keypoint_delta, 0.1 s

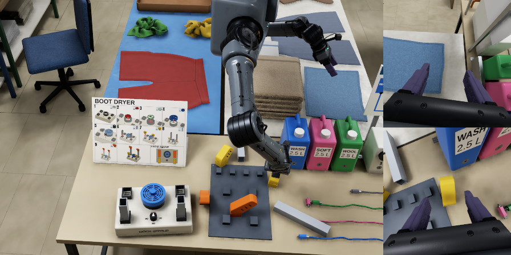R 357 1410 1217, 16 82 55, 96 0 -27, 70. L 653 1227 1667, 60 79 -14, -23 0 -97, 70. Base. Camera 2383, 0 69 72, 100 0 0

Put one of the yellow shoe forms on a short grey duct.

R502521508500499501500499500 L500500500 B500500500
